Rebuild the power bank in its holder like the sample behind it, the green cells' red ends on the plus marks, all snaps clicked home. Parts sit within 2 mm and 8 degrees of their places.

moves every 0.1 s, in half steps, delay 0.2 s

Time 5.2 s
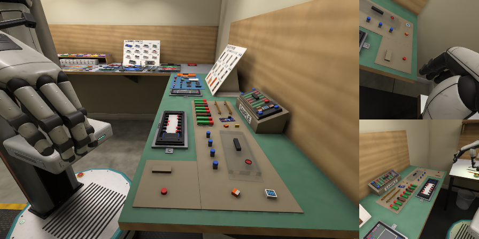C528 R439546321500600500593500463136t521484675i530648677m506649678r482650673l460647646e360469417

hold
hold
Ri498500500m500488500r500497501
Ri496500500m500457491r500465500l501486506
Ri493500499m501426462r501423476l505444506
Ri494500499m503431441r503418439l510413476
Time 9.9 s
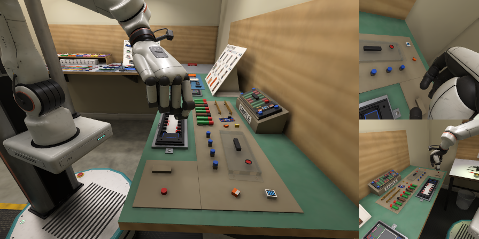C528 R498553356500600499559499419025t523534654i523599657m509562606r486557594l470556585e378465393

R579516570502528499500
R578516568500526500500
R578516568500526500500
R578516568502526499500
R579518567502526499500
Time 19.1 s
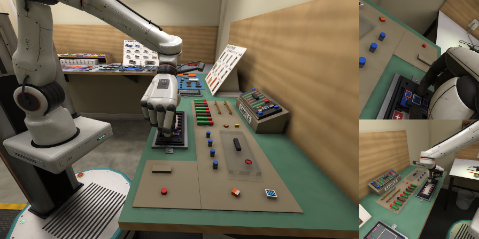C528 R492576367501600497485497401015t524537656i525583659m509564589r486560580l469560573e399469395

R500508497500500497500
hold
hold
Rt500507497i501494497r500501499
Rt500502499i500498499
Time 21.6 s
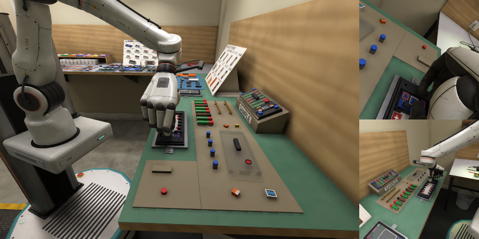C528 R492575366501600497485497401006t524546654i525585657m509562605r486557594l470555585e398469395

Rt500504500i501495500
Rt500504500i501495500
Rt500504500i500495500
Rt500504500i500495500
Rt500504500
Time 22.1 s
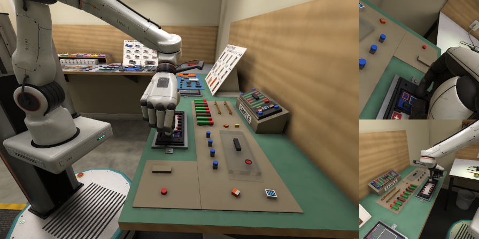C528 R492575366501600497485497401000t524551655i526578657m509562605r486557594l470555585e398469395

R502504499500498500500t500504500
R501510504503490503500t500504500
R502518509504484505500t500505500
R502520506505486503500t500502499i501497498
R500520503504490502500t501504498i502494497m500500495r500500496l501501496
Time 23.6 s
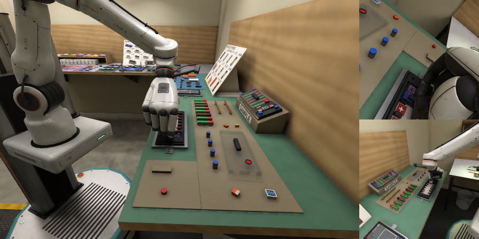C528 R493579368501600499497499400000t523558651i528572654m509562593r486558583l469558575e398468395

R497506500m500502498r499502498l500501498
hold
Rt505521489i504479487r500502499
Rt505518491i504482489l501500500
R499506498t504516492i503483490m500500501r500501500l501500501
R499498498t504511495i502490493m500500503r500499502l501498503
R499490498500500500500t502499499i500502498m500498510r500497509l501498504
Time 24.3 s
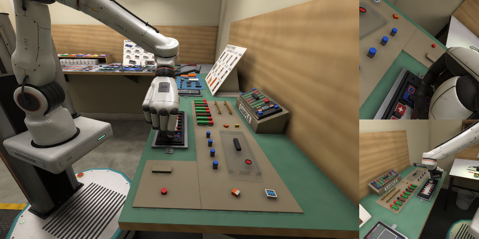C528 R493579368499600500497500400000t523559653i527572655m509564589r486561580l469559572e398468395

R500482497t501491501i498511500m500499510r500497511l501497510
R500484497t501491502i498511501m500499506r500498510
R502492499m500500503r500499506
Rm500500503r500500503l500500503
R503502497
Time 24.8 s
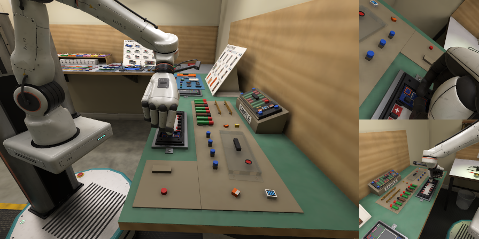C528 R492575368499600500497500400000t524552654i526581656m509562599r486557591l470556582e396468395

Rm500500503
Rm500500503
hold
R514500501t500499500i500501500m500500502
R539496509500498500500
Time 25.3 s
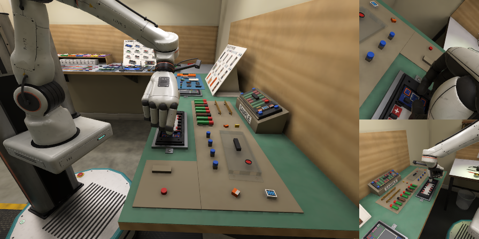C528 R493574368499600500497500400003t524549655i525585657m509562604r486557594l469556584e396468395

R565496519500494500500
R585498523500492500500
R596502527500492500500
R596504527502492499500
R598504527502492499500
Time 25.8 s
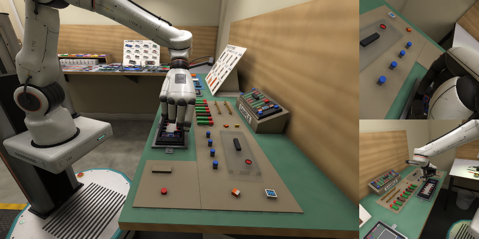C528 R510573374499600499501499400004t524548655i525586657m509562605r486557594l469556585e410473397

R596504527502492499500
R596504527502492499500
R597504529500492497500
R597504529502492496500
R596506527502492496500
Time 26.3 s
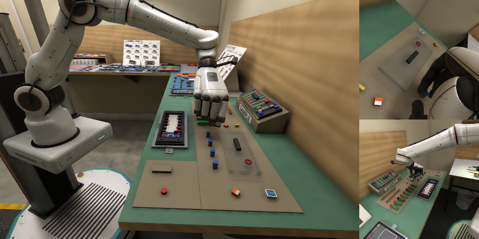C528 R536573382498600499508500400004t524548655i525586657m509562605r486557594l469556585e430486401

R585508520500494497500
R565514516500494497500
R542514509
R518510503
hold
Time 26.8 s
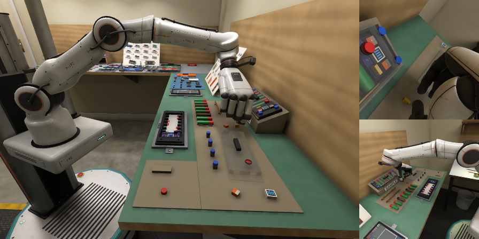C528 R555575388498600499513500401004t524548655i525586657m509562605r486557594l469556585e445504404

hold
hold
R502516496502498499500
R500532497
R500538497
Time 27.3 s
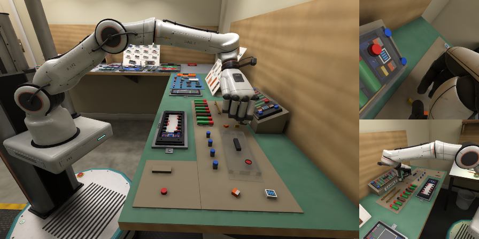C528 R556576388500600500514500401004t524548655i525586657m509562605r486557594l469556585e445504404

R502532499
R500518497
R500508497
hold
hold
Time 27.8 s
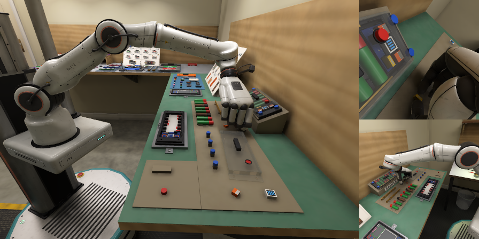C528 R556582388500600500514500401004t524548655i525586657m509562605r486557594l469556585e445504404

Rt500503500i500497500
Rt500505500i500495500
Rt500505500
Rt500504500i501495500
Rt500503500i501495500
Rt500503500i501495500
Rt500499499i500499499
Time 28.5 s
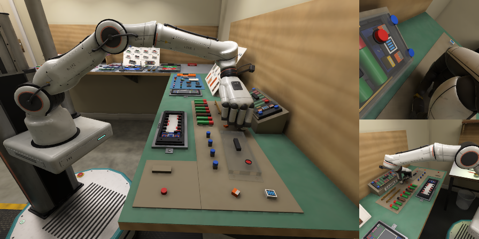C528 R556582388500600500514500401000t524553655i526581657m509562605r486557594l469556585e445504404

Rt501501498i500498498m500500499r500500498l501500499
R502500499t501503497i500496497m500499495r500500496l501501496
R500478497r500500496
R495458497t500504499m500500495r500500496l501501496
R471458490501502502500m500500495r500500496l501501497
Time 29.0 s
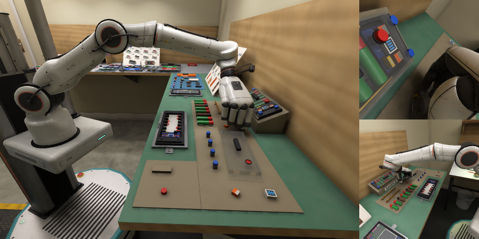C528 R556582388500600500514500401000t525554654i526578656m509561602r486557591l470556582e445504404

R443474482501504502500r500500496l500501497
R420488476500506500500m500500496r500501496l500500497
R404496473500508500500m500500496r500501496l500500497
R399502472500510503500m500500496r500501496l500501497
R400504471500510503500m500500496r499501496l500501497
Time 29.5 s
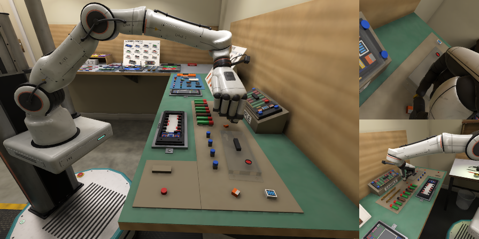C528 R545573385500600501512501401000t524555654i526578656m510561596r486557586l470558577e435491402

R399504470500508503500
R398502471500508503500m500502498r499502498l500501498
R399502472500510503500
R402504473498510504500
R400506471498508504500m500501499r500502499
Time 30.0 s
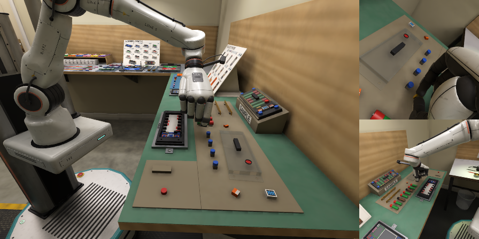C528 R514573378501600501503501400000t524555654i526578656m510562590r486559580l469559573e409473398

R406506472500508503500
R423508476500508503500
R443512482
R471510490
R492506494500502503500
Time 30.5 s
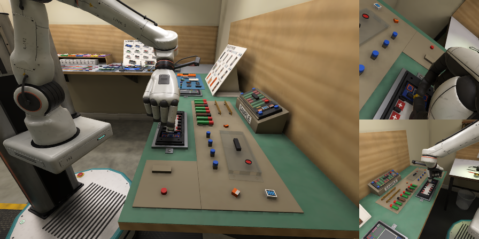C528 R492574372501600500496500400000t524555654i526578656m510564589r486561580l469560572e394467396

hold
hold
R503504500500508503500
R501506502500514503500
R503510500501514502500
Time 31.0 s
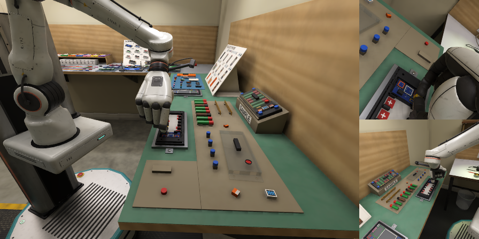C528 R488575370500600500495500400000t524555654i526578656m510564589r486561580l469560572e391467395

R502510499501510502500
R502514499
R502514499
hold
hold
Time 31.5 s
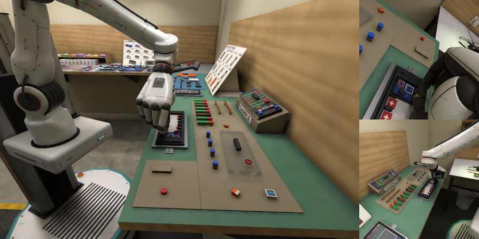C528 R488576371498600500485500401000t524555654i526578656m510564589r486561580l469560572e396468396

hold
Rt500502499i500498499
Rt501500500i500499500
Rt500499500i500501500
Rt500498500i500502500
Rt500498500i500503500
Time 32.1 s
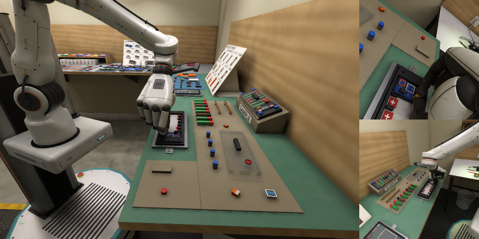C528 R488577371498600500485500401000t524554654i526578657m510564589r486561580l469560572e396468396

Rt500497500i500503500
Ri499503500m500499503r500499502l500499502
Rm500499508r500496505l501497504
Rm499499508r500497509l501497508
Ri500501500m499500509r500500506l500499505
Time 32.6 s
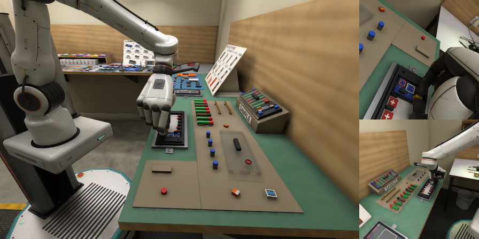C528 R488577371498600500485500401001t524551654i525583656m510563593r486559582l469558574e396468396

R500496497m499502505r500500504l500499503
R500480497m500501505r500500503l501500502
R503476497t500499501l501500502
Rr500500503l501500502
Rm500499502r500500503l500500502
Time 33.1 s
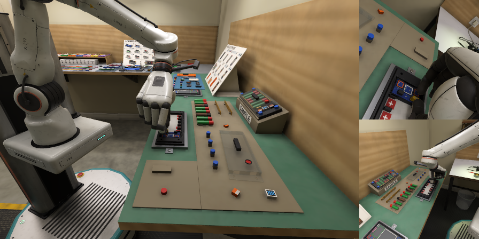C528 R488574371499600500485500401002t524550654i526584657m509563602r486558590l469556581e395468396

R500504497l500500502
Rm500499502r500499502l500500502
R505500493500494500500t500495500i499505500m500500502
R513494484500482500500l501499501
R521494472500468500500
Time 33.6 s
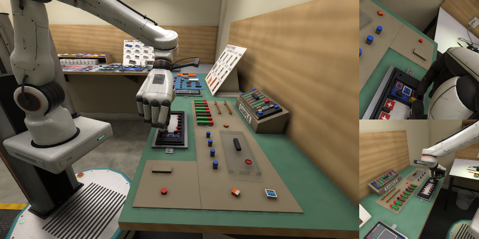C528 R488573371498600500486500401003t524549655i526584657m509562604r486557593l469556584e395468396

R529498460502456499500
R536500452502444499500
R540502445502438499500
R542502444502436499500
R542502444500434497500
